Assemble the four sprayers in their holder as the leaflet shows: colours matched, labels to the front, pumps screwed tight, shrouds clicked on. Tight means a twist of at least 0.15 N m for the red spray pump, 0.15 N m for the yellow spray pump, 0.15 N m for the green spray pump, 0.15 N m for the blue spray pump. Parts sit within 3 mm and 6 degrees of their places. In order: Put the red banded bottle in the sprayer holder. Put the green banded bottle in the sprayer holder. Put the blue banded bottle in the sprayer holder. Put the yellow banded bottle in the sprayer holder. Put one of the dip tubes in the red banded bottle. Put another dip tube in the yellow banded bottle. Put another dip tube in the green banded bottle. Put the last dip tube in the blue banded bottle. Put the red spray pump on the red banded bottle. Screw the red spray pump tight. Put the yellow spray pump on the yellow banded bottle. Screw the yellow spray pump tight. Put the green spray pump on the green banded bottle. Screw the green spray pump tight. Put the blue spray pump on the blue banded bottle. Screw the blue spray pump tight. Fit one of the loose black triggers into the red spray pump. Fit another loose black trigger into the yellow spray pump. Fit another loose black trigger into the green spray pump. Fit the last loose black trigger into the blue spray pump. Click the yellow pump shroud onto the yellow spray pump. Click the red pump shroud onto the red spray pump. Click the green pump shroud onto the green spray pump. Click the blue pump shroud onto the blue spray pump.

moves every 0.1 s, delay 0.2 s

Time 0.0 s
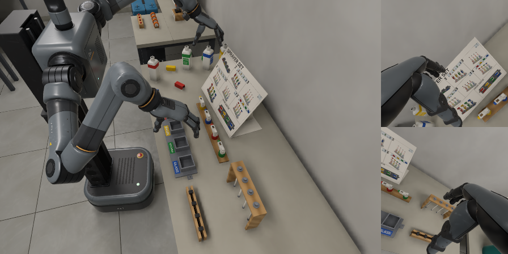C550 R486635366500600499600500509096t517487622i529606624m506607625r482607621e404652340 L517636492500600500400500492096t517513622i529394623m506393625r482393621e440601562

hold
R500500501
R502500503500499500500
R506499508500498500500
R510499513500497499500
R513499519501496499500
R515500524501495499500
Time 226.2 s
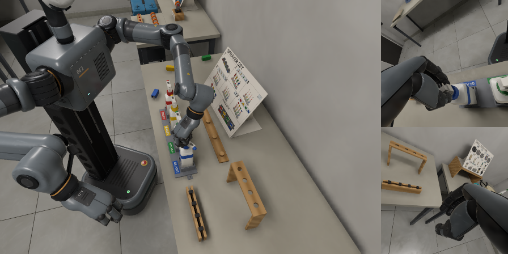C550 R440659310500600501594500466028t516524623i526569624m506569624r487540566e331610343 L493687393515599506579484559013t517467623i525438624m506438624r486457556e478627485

hold
hold
Lt502480493i499513495m500512494
L501499500t501492498i500505499m500505498
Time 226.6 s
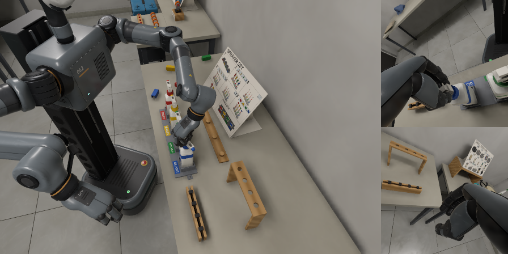C550 R440659310500600501594500466028t516524623i526569624m506569624r487540566e331610343 L493687393516599505584484551013t517467623i525438624m506438624r486457556e478628483

L501494500t500501500i500499500m500499500e500494499
L500488500500498500500t500501500i500499500m500499500e500490502
L500484500501491499500t500501500i500498500m500498500
L500483500501482499500t500502500i500498500m500498500
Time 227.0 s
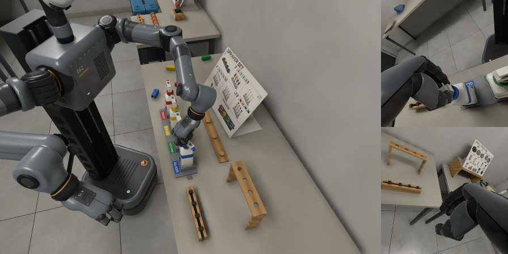C550 R440659310500600501594500466028t516524623i526569624m506569624r487540566e331610343 L493686393516599505584484552016t517469623i525436625m506437625r486457556e478627483

L500487499501468499500t500505500i500495500m500495500r500500501
L501496500501455499500t500510500i501492500m500492500r500501505e504482523
L501500500501450500500r500503506e501476522
L501500500500449500500r500502507
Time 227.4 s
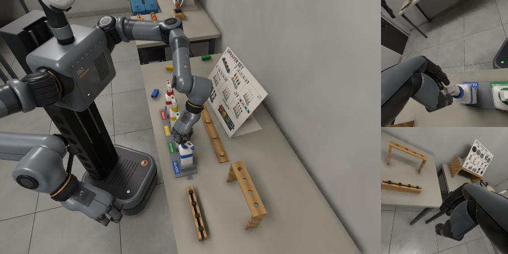C550 R440659310500600501594500466028t516524623i526569624m506569624r487540566e331611343 L493680393514598513559482579023t517472623i525433625m506433625r486457557e479622488

L501500499501448500500t500502500m500498500r500501505
L501500499501448500500r500500504
L502500500500449500500e494478495
L502500500500449501500
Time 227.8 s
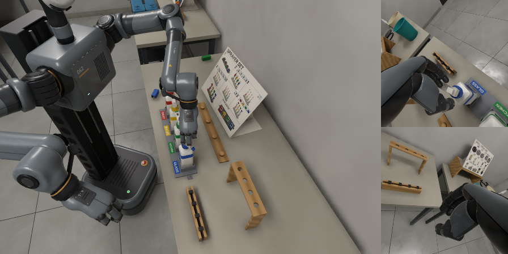C550 R440659310500600501594500466028t516524623i526569624m506569624r487540566e331611343 L493680393499598520485480597036t517480623i526427625m506427625r487459565e478611494

L501500500500449501500r500500501e493486485
L501500501501449501500
L502500501501448501500
L501500501500448501500e492495475
